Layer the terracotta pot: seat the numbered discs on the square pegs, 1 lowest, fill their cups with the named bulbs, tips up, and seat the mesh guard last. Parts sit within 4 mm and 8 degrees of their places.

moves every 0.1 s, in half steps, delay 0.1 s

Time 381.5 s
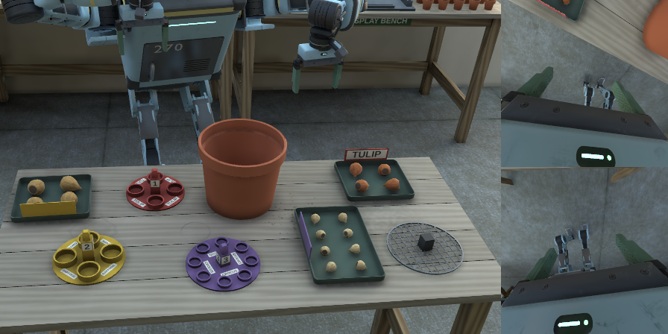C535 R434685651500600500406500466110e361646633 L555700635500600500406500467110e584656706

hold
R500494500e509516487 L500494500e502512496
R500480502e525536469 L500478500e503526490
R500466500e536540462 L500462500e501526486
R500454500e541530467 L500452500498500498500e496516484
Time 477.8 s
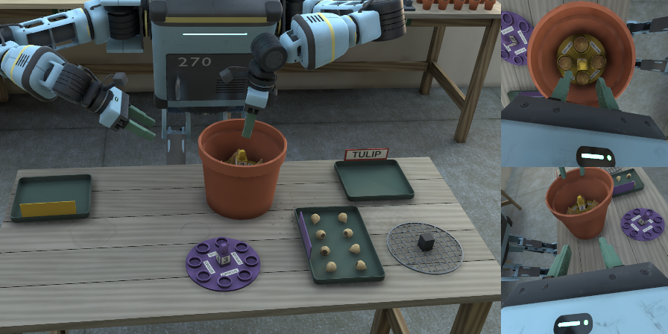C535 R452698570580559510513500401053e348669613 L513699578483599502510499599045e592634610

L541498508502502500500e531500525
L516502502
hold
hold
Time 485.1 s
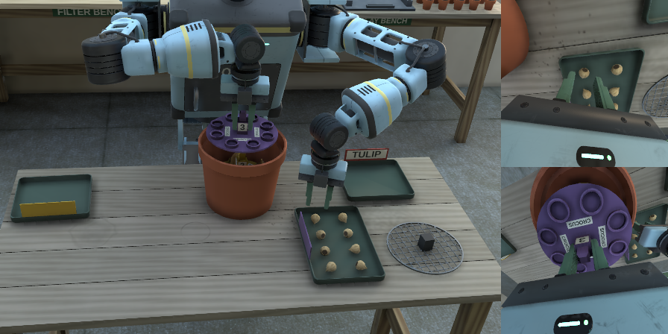C535 R505697574500600500599500510025e431649558 L555740556500600500598500478035e616658596

R503514512
R500504504500498500500
hold
hold
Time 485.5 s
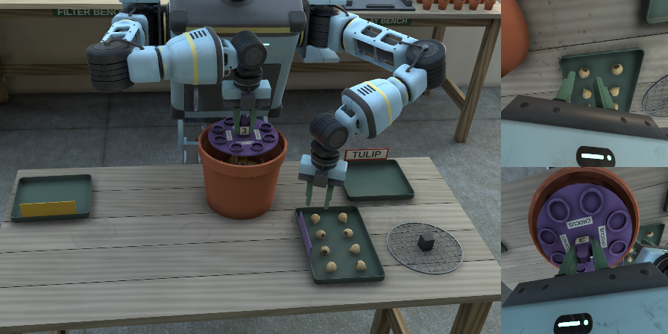C535 R506700577500600500599500515025e431650558 L555740556500600500598500478035e616658596

R500504498
R500512498
R500530498
R500546498
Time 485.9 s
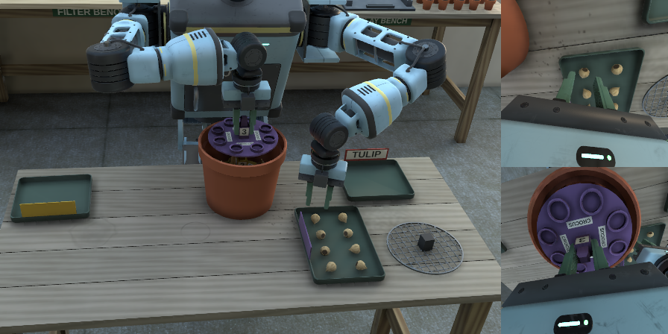C535 R506702576500600500599500515025e431652558 L555740556500600500598500478035e616658596

R500546498
R498540500
R500532500
R500528500
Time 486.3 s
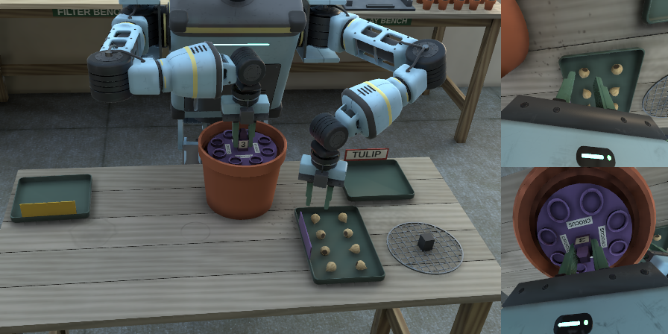C535 R506712576500600500599500515025e431658557 L555740556500600500598500478035e616658596

R500524500
R500520500
R500512500
R500506500
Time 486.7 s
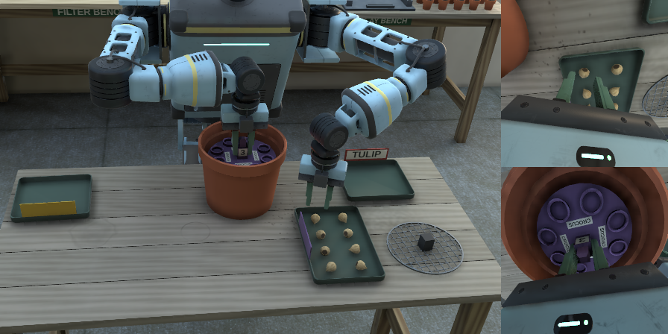C535 R506717576500600500599500515026e431660557 L555740556500600500598500478035e616658596

hold
hold
R500504500500500500514 L500504500
L500510500
L500524500
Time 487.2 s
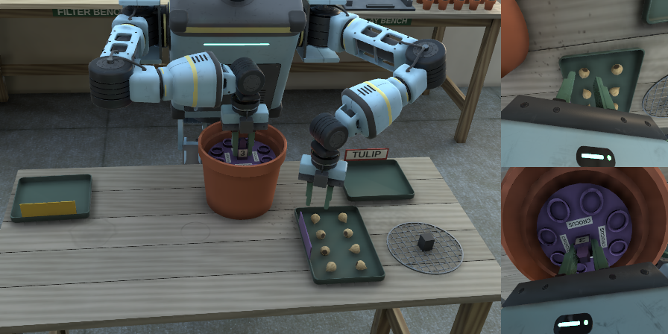C535 R506717576500600500599500515025e431660557 L555740556500600500598500478035e616658596

L500536500
L500542500
L500540500
R500492500 L500528500
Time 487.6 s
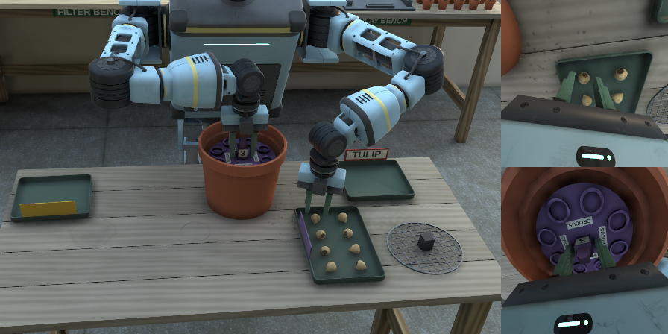C535 R506717576500600500599500515039e431660557 L555749556500600500598500478035e615663595

R500478500500500500493 L500514500
R502450500 L500506500
R504424498500500498500 L500502500500500500485
R515414486502500486500
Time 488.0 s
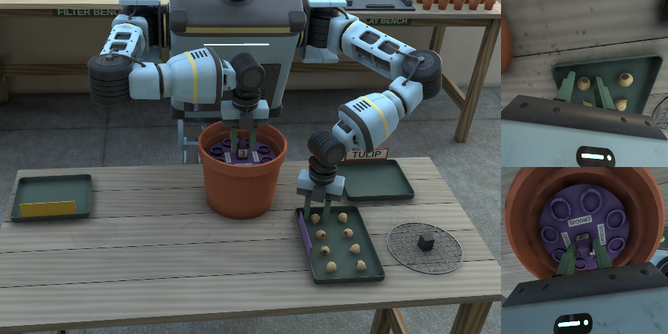C535 R506709576500600500599500515032e431655557 L555752556500600500598500478035e614664594

R527420473503502474500e470476503
R545448453505502457500e462506502
R562474439508502443500
R571492430509502435500 L500500500
